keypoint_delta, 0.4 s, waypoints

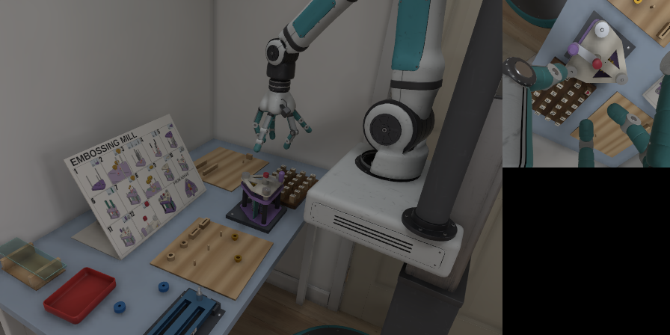R 92 413 975, 0 100 0, -69 0 72, 59, tips 0 -45 147, 113 -37 129, 20 27 147, -20 28 147, -113 -37 129. Base. Camera 686, 2 46 89, 100 -5 0

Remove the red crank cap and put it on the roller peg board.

R484525492459500505541500498t500518499i499500501m495492500r506492500l501500501 B500500500
